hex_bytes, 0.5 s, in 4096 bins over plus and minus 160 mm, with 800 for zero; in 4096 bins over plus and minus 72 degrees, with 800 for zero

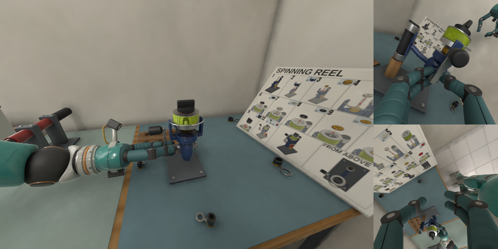R 281 -61 168, -1 100 1, -18 1 -98, 34, tips 0 -27 145, 12 25 146, -12 25 146. L -43 184 246, 96 3 26, 24 -50 -83, 7, tips 0 13 144, 12 -11 145, -12 -12 146. Base. Head -14 26. Camera 274, 0 43 90, 100 0 0

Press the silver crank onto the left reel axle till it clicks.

8078027FE7F9802800B9E8008008008008008008008008008098018B4800800800FFF8007F07F680080F7F9800800800800800800800800
